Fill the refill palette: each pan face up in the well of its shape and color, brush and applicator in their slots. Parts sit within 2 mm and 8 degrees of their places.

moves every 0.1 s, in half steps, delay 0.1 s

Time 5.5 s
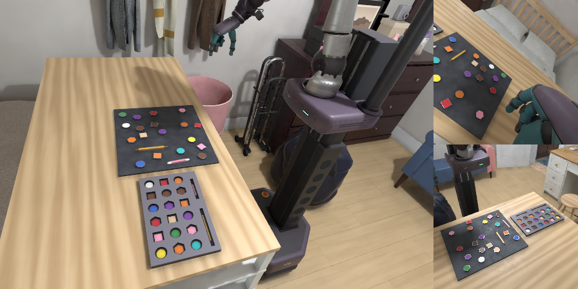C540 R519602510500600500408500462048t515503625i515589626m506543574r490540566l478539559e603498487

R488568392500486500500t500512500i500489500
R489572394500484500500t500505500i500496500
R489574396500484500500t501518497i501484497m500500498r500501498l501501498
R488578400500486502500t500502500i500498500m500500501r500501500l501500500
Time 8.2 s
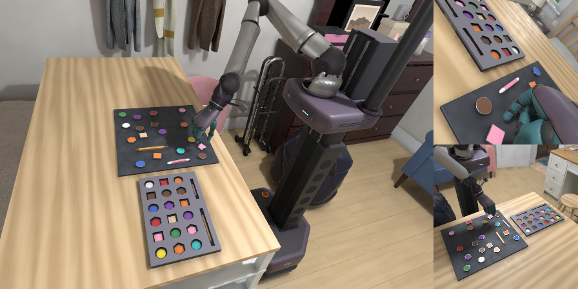C540 R510663444500600500428500430027t515518625i515576625m506543574r490541566l479539559e551554528

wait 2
R502502500
R500506500
R498510502
R498512502
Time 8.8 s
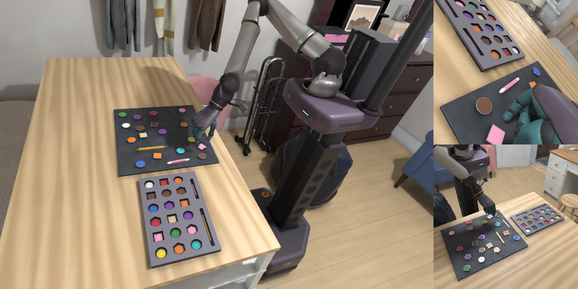C540 R510663443500600500428500430027t515518625i515576625m506543574r490541566l479539559e551554528

R500512502
R502514500
R502514500
R502514500
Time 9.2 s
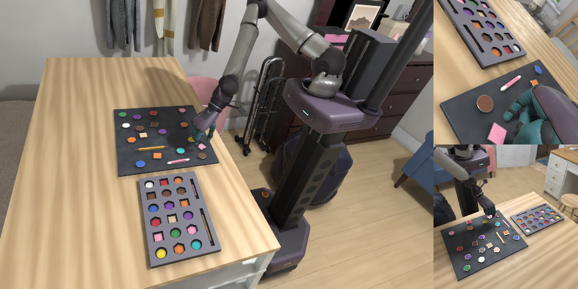C540 R510665444500600500428500430027t515518625i515576625m506543574r490541566l479539559e551556528

R502512500
R502512500
R502508500
hold
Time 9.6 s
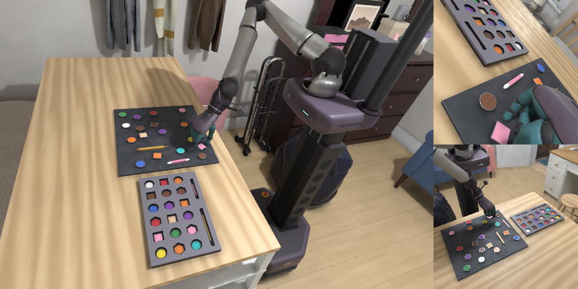C540 R510668444500600500428500430027t515518625i515576625m506543574r490541566l479539559e550559529

hold
R502500500
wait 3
R498500500
R496502501
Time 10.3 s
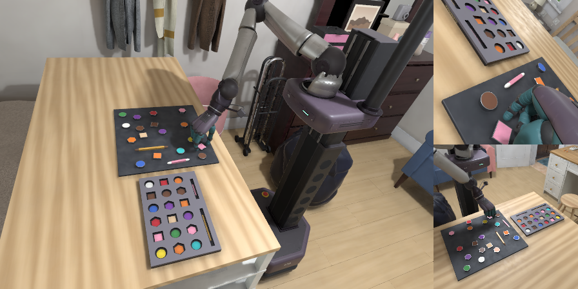C540 R510669444500600500428500430027t515518625i515576625m506543574r490541566l479539559e550560529

R498506500
R500510500
R502512500
R502498502
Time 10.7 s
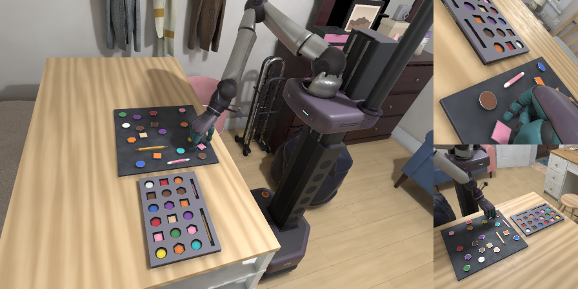C540 R509669444500600500428500430027t515517625i515576625m506543574r490541566l479539559e549561529

hold
hold
Ri500501500
hold
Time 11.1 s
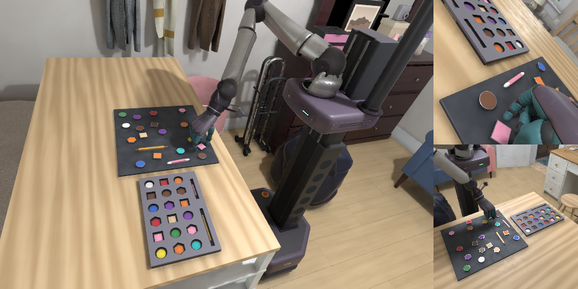C540 R509669444500600500428500430028t515517625i515576625m506543574r490541566l479539559e549560529

hold
Rt500506500i500496500
R502498500
Rt500505500i500496500
Rt500505500i500495500
Rt500504500
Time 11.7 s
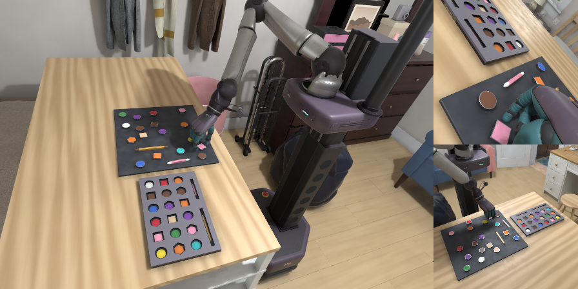C540 R509669444500600500428500430021t515523625i515573625m506543574r490541566l479539559e549560529

Rt500504500i500496500
Rt500505500i500495500
Rt500505500
Rt500501500i500499500
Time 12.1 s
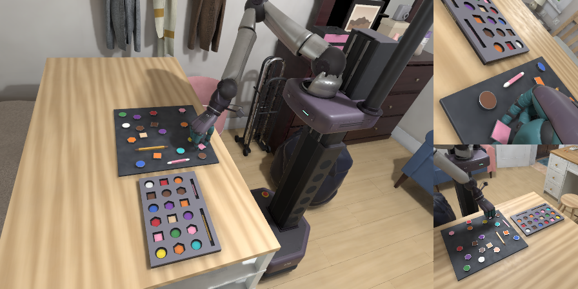C540 R509669444500600500428500430015t515527625i515569625m506543574r490541566l479539559e549560529

Rt500505498i500495498m500500498r500500499l500500499
Rt500506498m500500497r500500497l500500497
Rt500507498i500493499m500500497
R502492500t501508498i501493499m500500497r500500497l501500497
R502478500i501492499m500500497r500500497
R497466484498504500500m500500497l501501498
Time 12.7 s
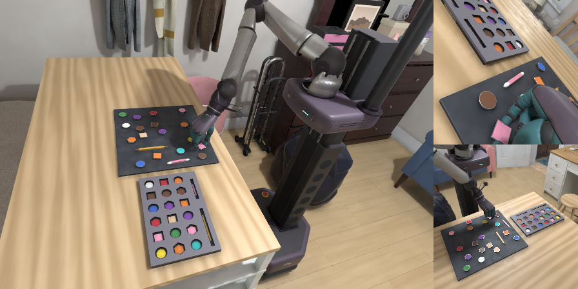C540 R509669444500600500428500430012t515529624i515567625m506544571r490541563l479539556e549560529

R490464459496508499500i501492498m500500497r500500497l500501498
R481468428494512499500m500500497e470502461
R474472401494514499500t500507499m500500497r499501498l500501498e455516448
R470476386493516497500e446526434
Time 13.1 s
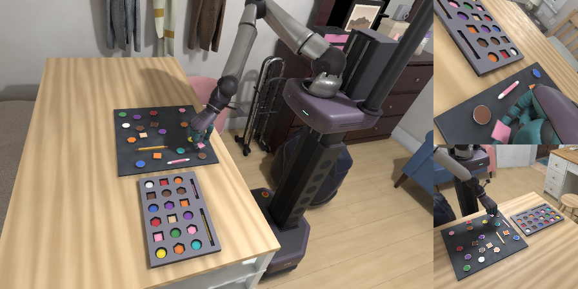C540 R507664438500600498426499433012t515528624i515567625m506544567r491540559l479540554e547556525

R471480377493516497500e442532424
R470484375493516497500t501508498m500501499r500501499e442536418
R470488375494514499500
R469492378494514499500
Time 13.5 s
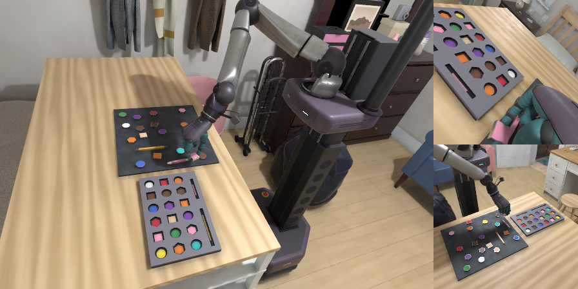C540 R501660418502600494420498440012t515528625i515567625m506544565r490541558l479541552e538561512

R468494376492516500500e458536403
R469496378492516500500e463540401
R468496376492516500500e469542398
R469498378494516499500e474542395
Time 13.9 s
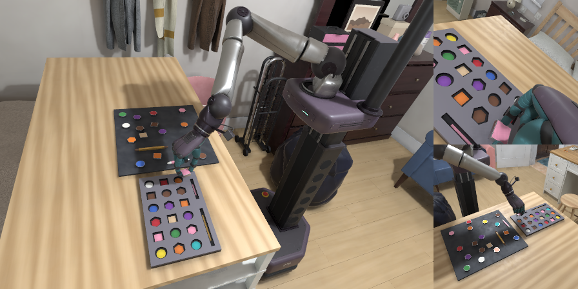C540 R496659396502599490415497448013t515528624i515567625m506545564r490542558l479541552e530567495

R469500378494516499500
R469502378492516500500
R469504378492514500500
R469508378491514498500
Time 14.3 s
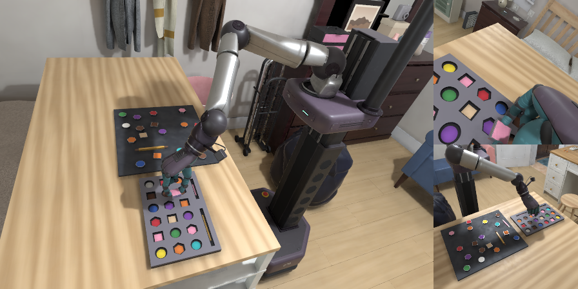C540 R490659374502599486410496456013t515528624i515567625m506545564r490542558l479541552e526574476

R469510378492514500500e510550381
R474514391492516500500
R478514415492516500500
R485512446494514499500
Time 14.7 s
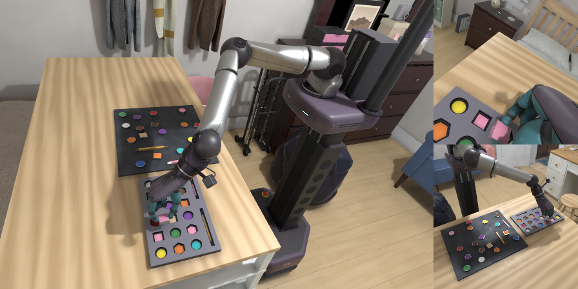C540 R484662353502598481407495464013t515528624i515567625m506545564r490542558l479541552e527581456

hold
hold
hold
R502498502
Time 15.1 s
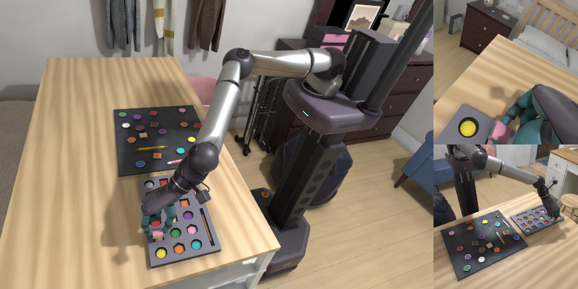C540 R482663346502598479405495470013t515528624i515567625m506545564r490542558l479541552e529585448

hold
R502500502
R503506504
R505514503
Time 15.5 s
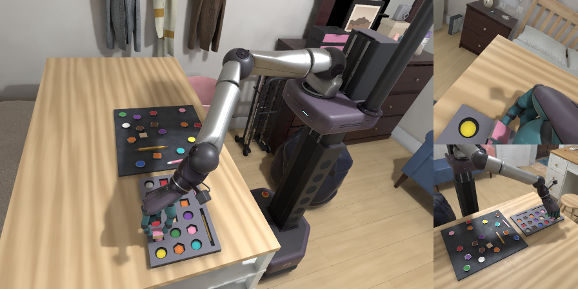C540 R482663345502598479405495470013t515528624i515567625m506545564r490542558l479541552e529585448

R505520503
R505518503
R503512504
R501504506
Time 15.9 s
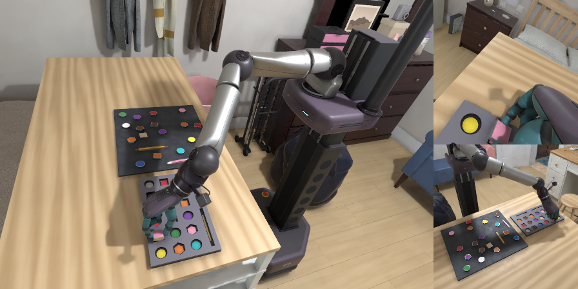C540 R483667346502598479405495470013t515528624i515567625m506545564r490542558l479541552e530586448

R502500508
R504498509t499508498
R504498507
hold
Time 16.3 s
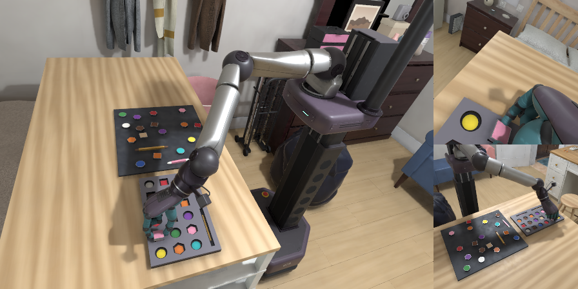C540 R483667346502598479405495470013t515528624i515567625m506545564r490542558l479541552e529586448

hold
hold
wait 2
R501498504t502508498
hold
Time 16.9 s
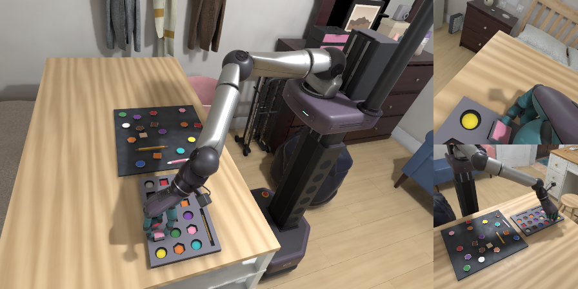C540 R483667347502598479405495470012t514529624i515567625m506545564r490542558l479541552e529586449

hold
Rt500504499i500496499
Rt499500500i500499500
R503496504502500502500t499498500i500502500
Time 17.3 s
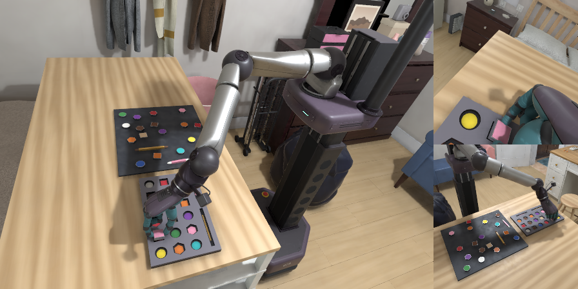C540 R483667347502598479405495470013t515528624i515568625m506545564r490542558l479541552e529586449

R503494504t499496500i500504500
R502486502t500489500i500509500m500499502r500500502l500499502
R499478506i500507500m500499505r500499505
R496472529504502499500t501494500m500499507r500500504l500499505
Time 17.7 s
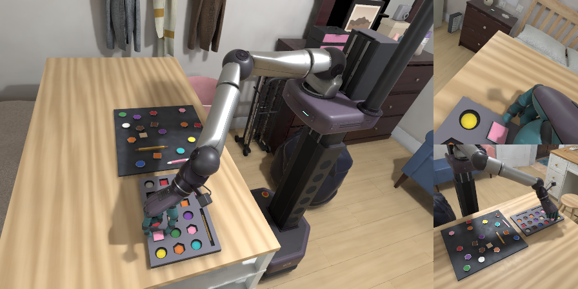C540 R483666347501598480405495470024t514521624i515575626m506544565r490542559l479540553e529586449

R490470561506506499500m500500506r500501503
R484472593508508500500i500499500m500500504r500500502l500499504e485468568
R482478614508508500500m500500503r500500502l500500502e485468585
R481484624508508498500e486474593
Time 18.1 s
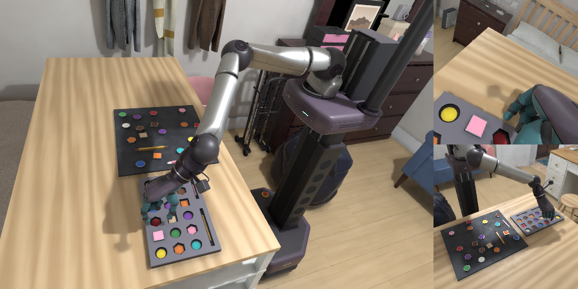C540 R481662357500599483404496473028t515517624i515576625m506543573r490542564l478539558e528581455

R479488627508508498500r500499501l501500501e493468595
R477492627508510498500r500499501e498470588
R479496629510510500500e502476587
R479496629510508500500r500499501
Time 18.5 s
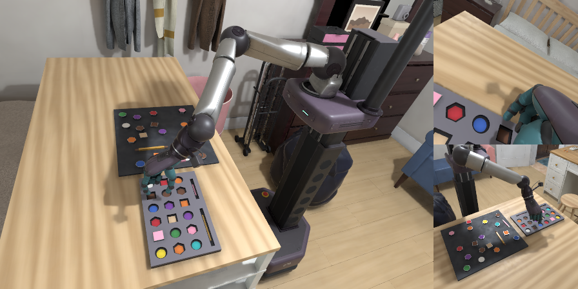C540 R477660379500599488403497478028t515517624i515576625m506543574r490541565l479539559e526575471

R479498629508508498500
R479504629508508498500
R479506627508510498500e516482580
R479512627510508500500e517490574
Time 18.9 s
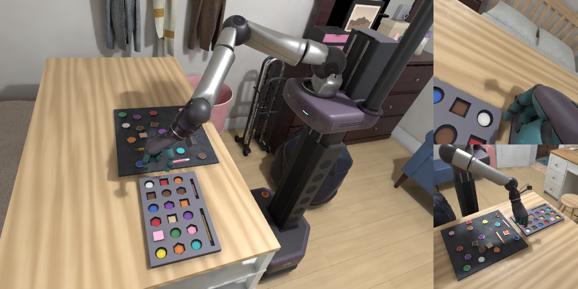C540 R474660399500600492402498482028t515517624i515576625m506543574r490540566l479539560e527571486

R480514622510508500500e518492568
R482516602508508500500e514494550
R489516576508508498500e508500529
R495512544506506499500
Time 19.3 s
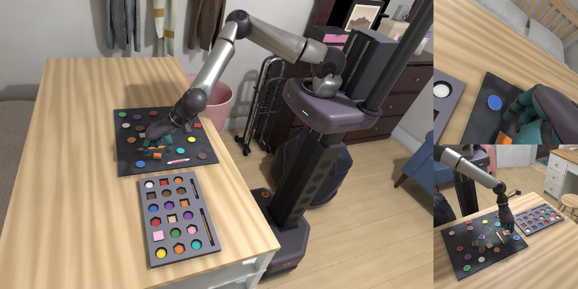C540 R470663421500600498401499488028t515517624i515576625m506543574r490540566l479539560e530569498

hold
hold
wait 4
R502500498
hold
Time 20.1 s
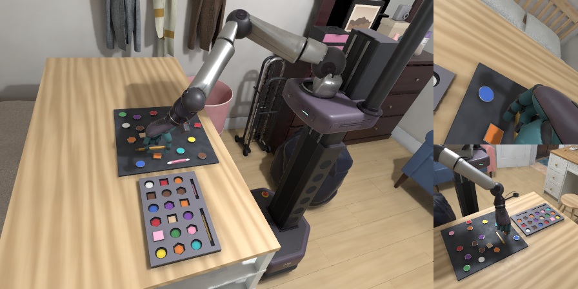C540 R469664425500600500401500490028t515517624i515576625m506543574r490540566l479539560e531569500

hold
hold
R502514502t500505500i500495500
R502526502
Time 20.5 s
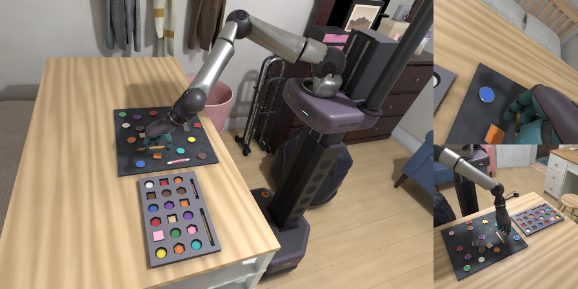C540 R469665425500600500401500490027t515517624i515576625m506543574r490540566l479539560e531569500

R502528500500502500500t500505500i500495500
R502518500t500504500i500495500
R502508500t500504500i500495500
Rt500504500i500494500
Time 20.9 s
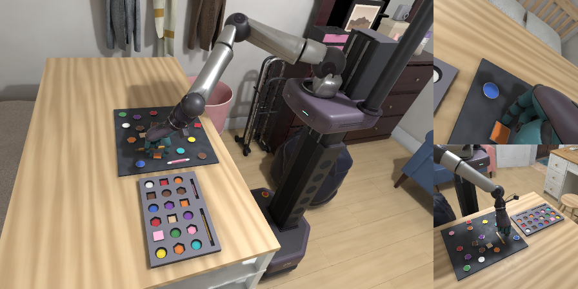C540 R469669425500600500400500491018t515523624i515569626m506543574r490540566l479539560e530572499

Rt500505500i500494500
R502500500500498500500t500505500i500499500
Rt500504499i500495499
Rt501505498i501493498m500500497r500500497l500500498
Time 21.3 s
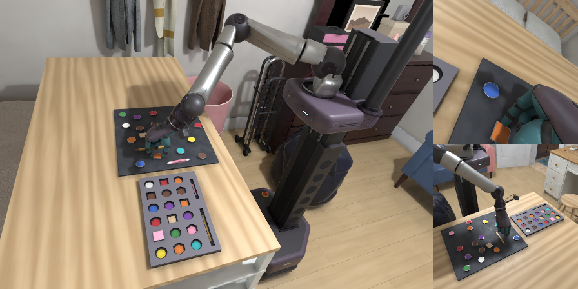C540 R469669425500600500400500490014t515526625i515566626m506543574r490540566l479539560e530572499

hold
Rt500507499i501492498m500500497r500500497l500500497
R502490502t500509499i501491498m500500497r500500497
R502476502m500500497r500500497l501501498
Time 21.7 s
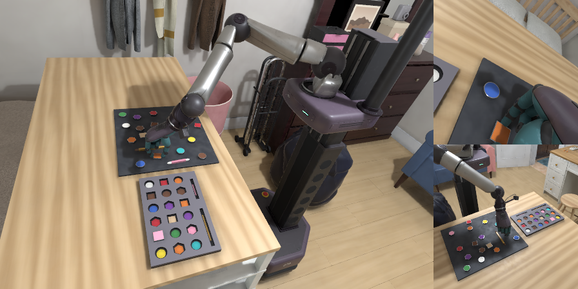C540 R469669425500600500401500490013t515526624i515565626m507543571r490540563l479539557e530572499

R510464490498498500500m500500497r500500497l501501498
R524458467494494501500m500500497l500501498e504480501
R539460439490492502500m500500497r500501498l500500498e501486494
R552464416488490500500l500501498e493498477
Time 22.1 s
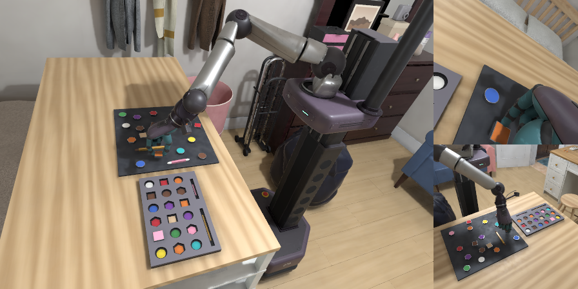C540 R471664422500600498401500488013t515526625i515565626m507544567r490540559l479540554e531569499

R563472397488488500500m500501498e489504466
R568482392488488500500r499501499
R569490390488488500500
R569498390488488500500e486518440
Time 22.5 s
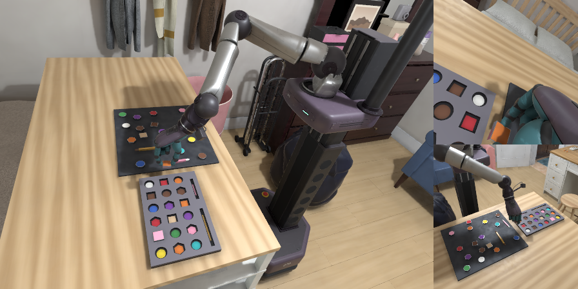C540 R481659404500600491402498481013t515526625i515565626m507544564r490541558l479541553e529569494

R567504390488488500500e486528442
R567510390488488500500e487536435
R560516402488488500500e489540445
R548520425488488500500
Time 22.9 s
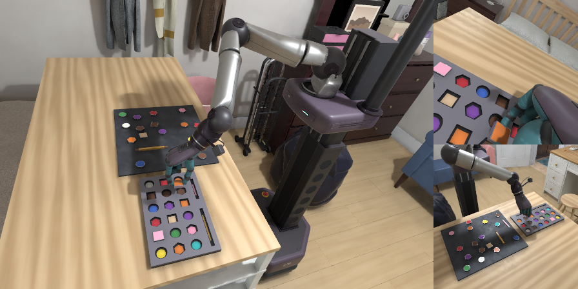C540 R493660385501599484403497475014t515526625i515565626m507545564r490541558l479541552e527572484

R533518452490490500500
R518510478492494500500
hold
hold
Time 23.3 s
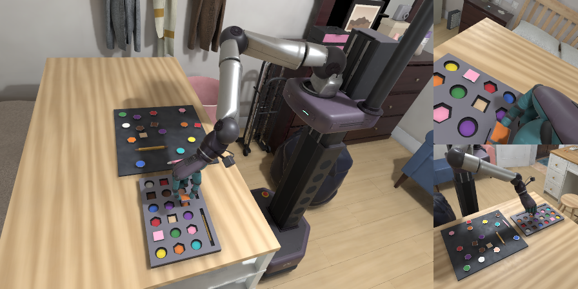C540 R498663376502598479405495470014t515526625i515565626m507545564r490541558l479541552e526578479

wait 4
R500498502
hold
hold
R500508502
R498516502
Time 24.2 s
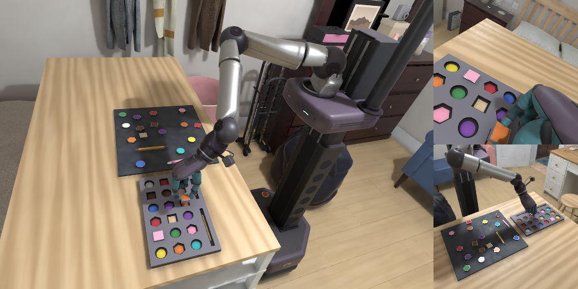C540 R498663376502598478405495470014t515526625i515565626m507545564r490541558l479541552e526578479

R500522502500502500500
R500520502
R503514504
R503506505
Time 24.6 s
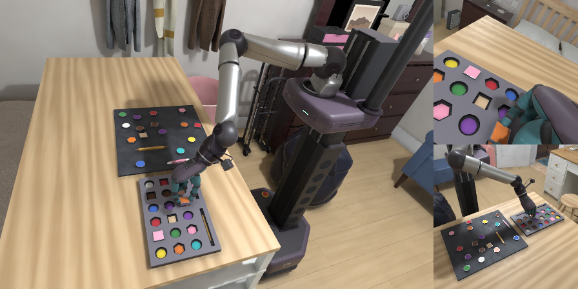C540 R497667376502598478405495471014t515526625i515565626m507545564r490541558l479541552e526580478

R504500507
R504500507
hold
hold
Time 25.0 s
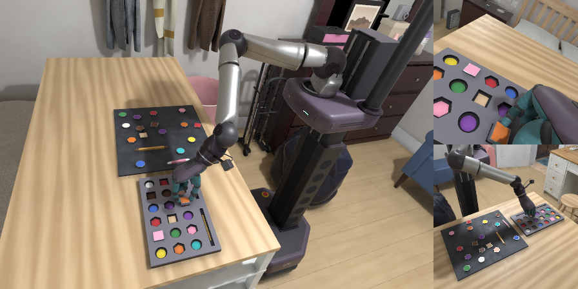C540 R498667377502598478405495471013t515526625i515565626m507545564r490541558l479541552e526580479

R503498504
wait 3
Rt500504499i501495499
R500498502502500502500t500501500i500500501
Rt500498500i500502500
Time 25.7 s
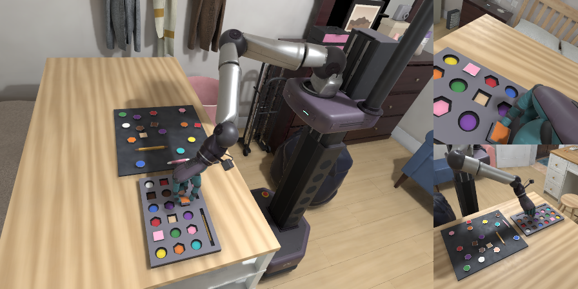C540 R498667377502598478405495471014t515526625i515565626m507545564r490541558l479541552e526580479

R500496502t500496500i500504499
R502488502502500500500t500490500i500510499m500500502r500500502l500500502
R501478506i500510499m500498504r500499504l500500503
R491472526502502500500t500495500i500506500m500500506r500500504l500500503e502482522
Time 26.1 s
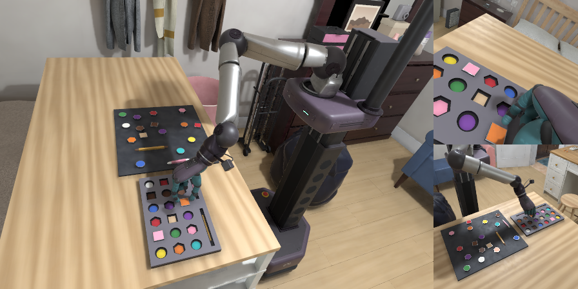C540 R498667377501598480405495471021t515521625i515571625m507544565r490541558l478541553e526579478

R479474555504506501500t500499499i500501500m500500506r500500504l501498503e506474540
R465476587506508501500m500500505l501498503e510468559
R457480607506508501500t500501500r500500502l501499503e515464572
R453482618506508499500r500500502l500500502e518466580
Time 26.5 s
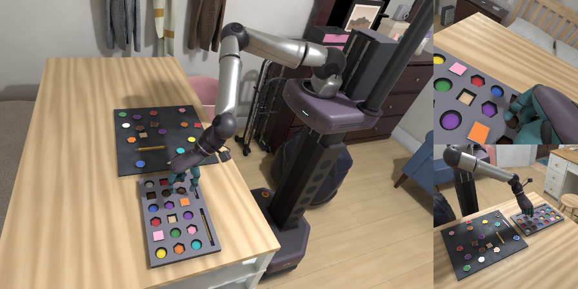C540 R495663385500598482404495473028t515517624i515576625m507544572r490541564l479539557e527575484

R453488620508508498500m499500501e521474581
R451490620508508498500r500499501
R451494620506508499500m500500501
R451494620506508499500e528476566
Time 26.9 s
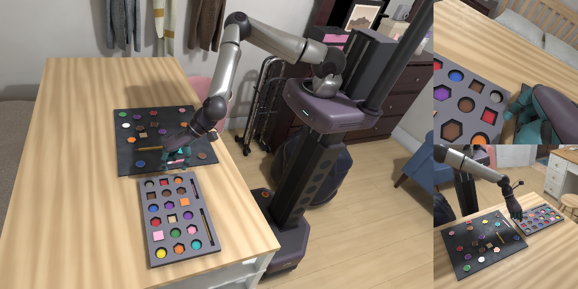C540 R487660402500599485403497477027t515518625i515576625m506543574r490541565l479539559e530570498

R453496620506508501500e529480561
R453498620508508500500e530478557
R451500620508508500500e529480551
R451502620506508499500e528482547
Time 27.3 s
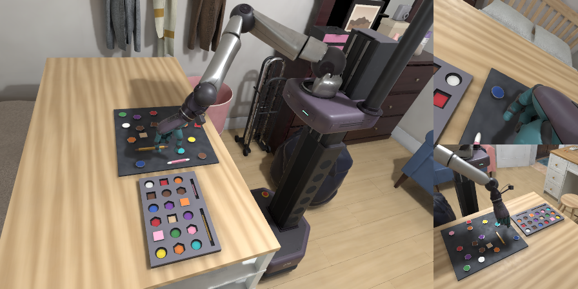C540 R477660426500599490402498482027t515518625i515576625m506543574r490540566l479539559e535565509

R451502620506510499500e527486543
R451504620506510501500e526488539
R451506620508508500500e523492534
R453510618508508500500e518500529
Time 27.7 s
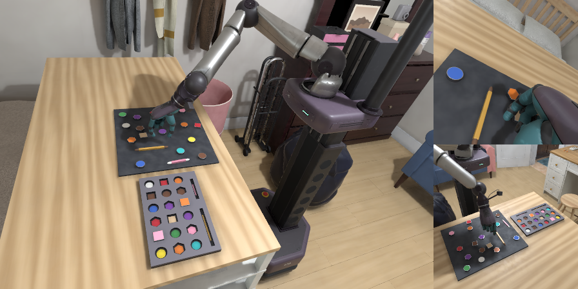C540 R469661447500600494401499487027t515518625i515576625m506543574r490540566l479539559e540563517

R454514614506508501500e515504525
R462516595506508501500e510508518
R472514571506508499500e504508509
R486510542
